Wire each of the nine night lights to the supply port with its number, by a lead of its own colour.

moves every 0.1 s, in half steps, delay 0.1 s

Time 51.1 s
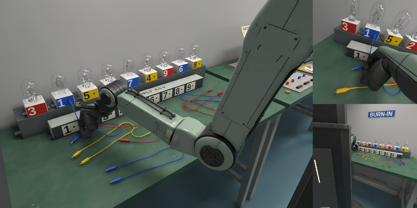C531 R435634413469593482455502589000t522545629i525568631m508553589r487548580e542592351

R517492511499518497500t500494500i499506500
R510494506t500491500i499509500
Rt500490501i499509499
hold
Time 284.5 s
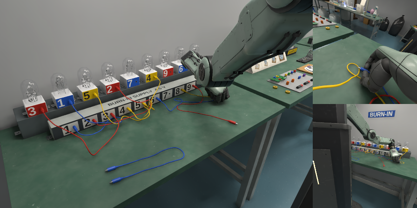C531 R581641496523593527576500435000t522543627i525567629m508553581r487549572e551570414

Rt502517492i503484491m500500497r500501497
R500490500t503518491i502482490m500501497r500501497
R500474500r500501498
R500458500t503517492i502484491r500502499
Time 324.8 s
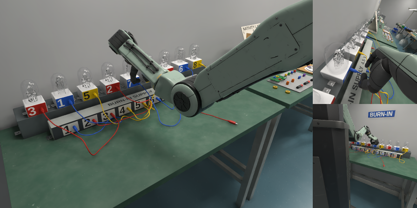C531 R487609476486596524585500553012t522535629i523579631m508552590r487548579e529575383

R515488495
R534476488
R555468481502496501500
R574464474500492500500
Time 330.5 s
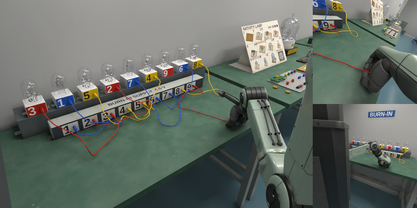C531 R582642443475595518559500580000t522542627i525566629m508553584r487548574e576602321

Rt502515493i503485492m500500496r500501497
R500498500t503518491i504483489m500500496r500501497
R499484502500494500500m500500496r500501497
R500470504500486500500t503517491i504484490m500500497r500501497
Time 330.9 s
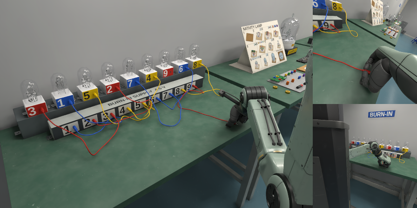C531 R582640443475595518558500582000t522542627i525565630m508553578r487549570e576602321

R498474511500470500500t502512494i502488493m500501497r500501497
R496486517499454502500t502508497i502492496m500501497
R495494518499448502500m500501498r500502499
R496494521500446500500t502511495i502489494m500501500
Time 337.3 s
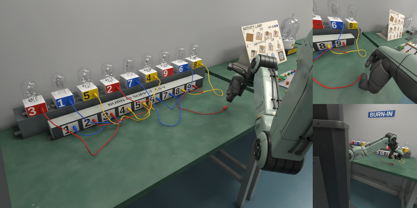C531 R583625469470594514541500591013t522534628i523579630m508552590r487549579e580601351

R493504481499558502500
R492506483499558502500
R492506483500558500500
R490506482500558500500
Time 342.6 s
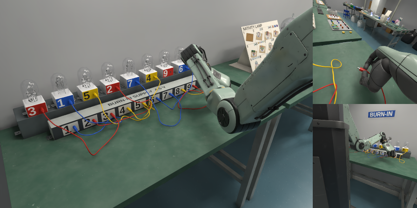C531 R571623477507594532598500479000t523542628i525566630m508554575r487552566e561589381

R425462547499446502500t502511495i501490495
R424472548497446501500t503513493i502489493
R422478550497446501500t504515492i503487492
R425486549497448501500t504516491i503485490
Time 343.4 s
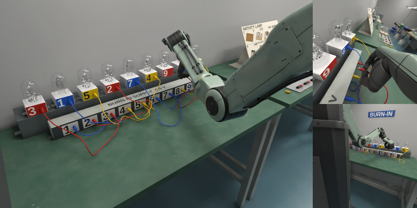C531 R537613499485596525585499552000t523543628i526566630m508554575r487552567e553583389

R466512542502494501500
R474510536
R480508530
R489506517
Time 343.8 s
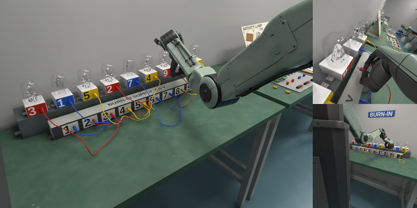C531 R529615508484596523581500558000t523543628i526566630m508554575r487552567e549576396

hold
Rt503516491i502485490
Rt503512494i501489494m500500499r500501499
R500500500t502508496i500493496
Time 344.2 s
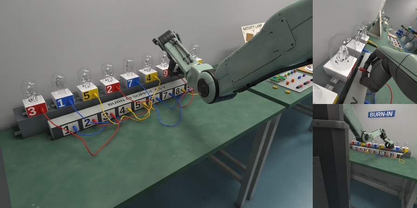C531 R527615510483596524582500558000t523543628i526566630m508554575r487552567e548574397

R495502508498500499500t503507497
R490500515495498497500
R490498515497500498500m500500501r500499501
R492500509498502499500
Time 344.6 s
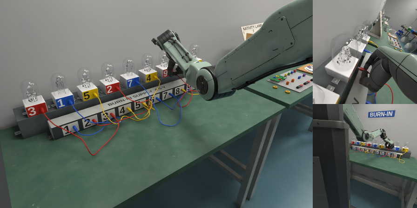C531 R526616512484596522581500558000t524543628i525566630m508554575r486553566e547572400

R493500507500504500500
R493498507500506500500t502509496
R493498507t502511495i502491495
Rt503513494i502489494
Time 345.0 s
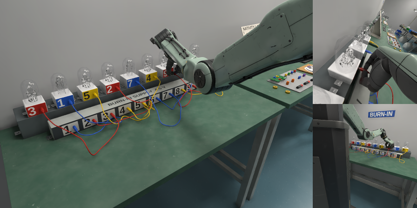C531 R525616513486597522583500555000t523543628i525566630m508554575r487552567e545568403

Rt504514492i503487492
Rt504516492i503485491
Rt504520489i504482488
Rt504522488i504481487
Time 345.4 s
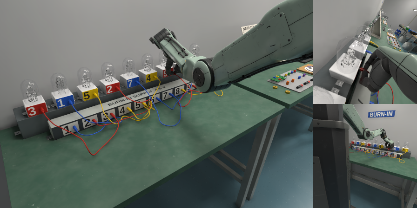C531 R525616514486596522583500555000t523543628i525566630m508554575r487552567e545568403

Rt504523487i504478486
R496500507
R493500510500502500500
R491500513498502499500
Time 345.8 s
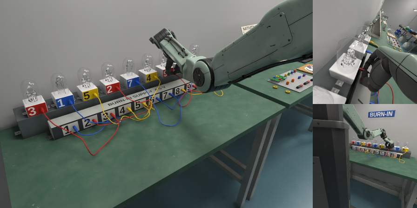C531 R524616514486597522583500555000t523543628i525566631m508554575r487552567e545567403

R489500514498502499500
R489500514
R489500514498502499500
R489498514
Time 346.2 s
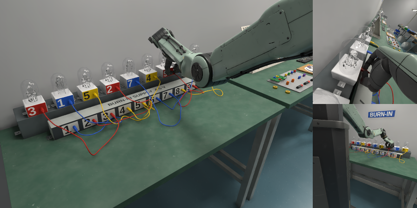C531 R524616515487597521584500554000t522543628i525566631m508554575r487552567e544565405

R487498513t505523486i505478484
hold
hold
hold
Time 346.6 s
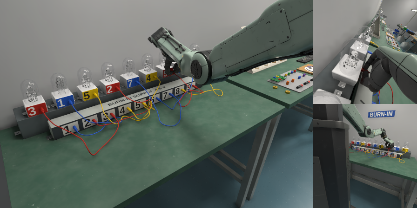C531 R523616515487597521585500553000t520544628i525566631m508554575r486552567e543563406

R494498506
R499500502t504517491i504482489
R500500500500500500500t501506497i501493497
Rt499500500i500501500
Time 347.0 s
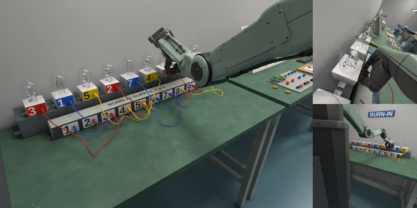C531 R524615515487597521584500554000t521543628i525566631m508554575r486552567e544565405

Rt500499500
hold
Rt500499500i500500499
Rt500497500i500502500
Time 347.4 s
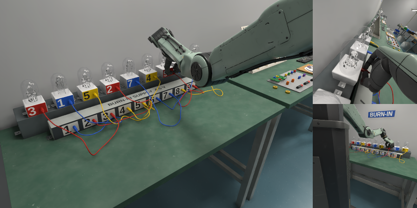C531 R523615515487597521584500554000t520542628i524568631m508554575r487552567e543564405

Rt501492501i499508499m500499504r500499503
Rt501490501i498512499m500498508r500499506
Rt501494500i499508499m500498509r500499506
Rt501499500i500502500m500500507r500499507
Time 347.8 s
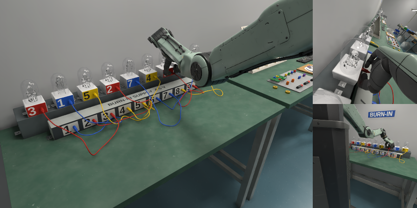C531 R523616515487597521584500554013t521533629i523578630m508552582r487551572e543564405

Rt501502500m500501506r500499506
R501498498r500498505
R506488494
R511480486m500500501
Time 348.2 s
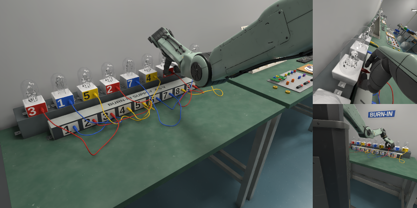C531 R524615515487597521584500554012t522535629i523578630m508553589r487548579e543564405

R518478476
R521480471
R520482473
R515488476
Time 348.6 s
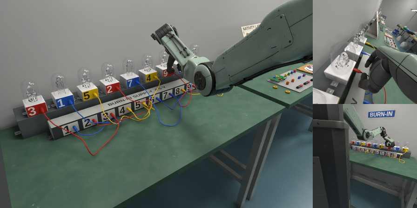C531 R528610510487597521584500554012t522535629i523578630m508553589r487548580e546570401

R508494488
R502498497
hold
hold
R505486492t500498500i500501500
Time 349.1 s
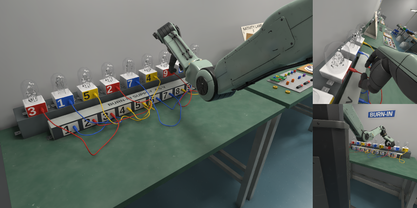C531 R529609507487597521584500554012t522535629i523578630m508553589r487548580e547573399

R515470481i499502500
R523458467t500495500i499504500
R532450454t500498500i500502500
R541452443t500496500i499504500
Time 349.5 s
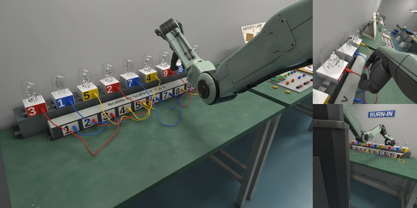C531 R532603503487597521584500554015t522532629i523581630m508553589r487548580e549575396

R546456439t500498500i500502500
R550460434t500495500i499504500
R551462433t500498500i500501500
R548464436t500496500i500504500
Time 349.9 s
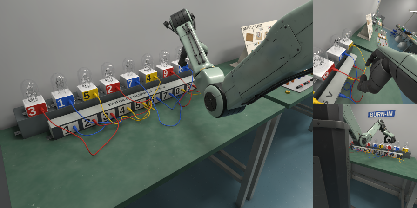C531 R542593490487597522584500554021t522528629i522584630m508553589r487548580e554583389

R545466441t500499500i500502500
R535476453t499496501i499504501
R522484469t497494505i498506505
R513492484
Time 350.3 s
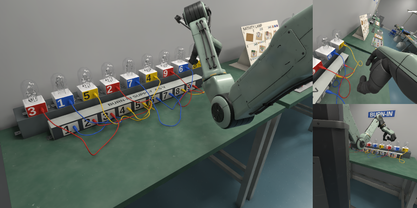C531 R552586476486597522584500554028t521524629i522589631m508553589r487548580e559588383

Rt499496504i499503503
R500500500
hold
hold
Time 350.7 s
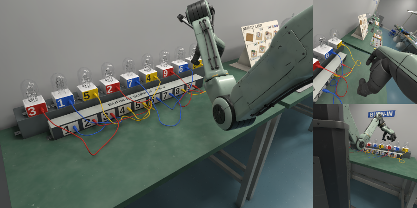C531 R553585475487597521584500554035t520519634i521593636m508553589r487548580e559588383

Rt501500500
hold
hold
hold
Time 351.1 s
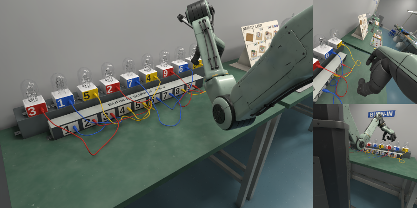C531 R553585475487597521584500554035t521519635i521593636m508553589r487548580e559588383

hold
hold
hold
hold
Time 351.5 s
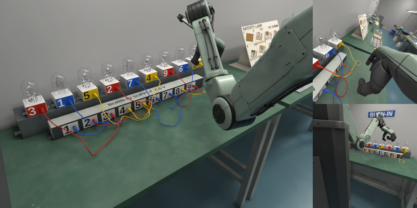C531 R553585475487597521584500554035t521519635i521593636m508553589r487548580e559588383

done
